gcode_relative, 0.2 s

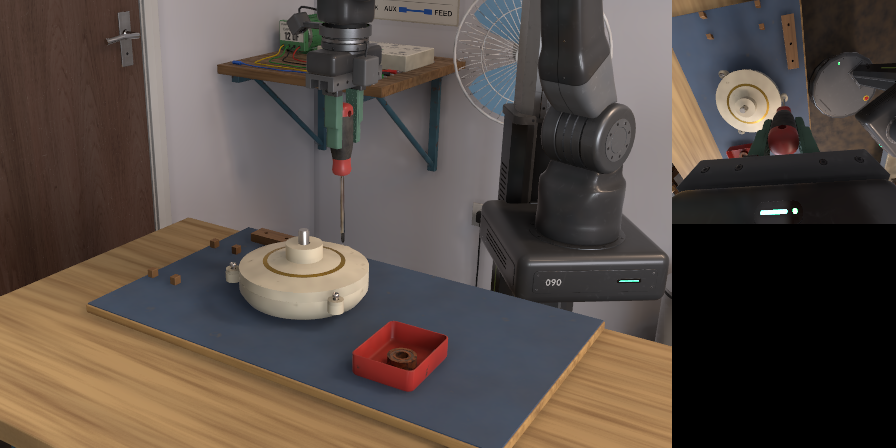R 297 -434 222, -1 0 -100, -76 65 0, 31. Camera 1434 -517 529, -93 6 -36, 6 100 1

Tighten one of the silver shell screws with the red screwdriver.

G91 G1 X0.8 Y0.2 Z-1.0 A0.1 B0.0 C24.5 S21.8
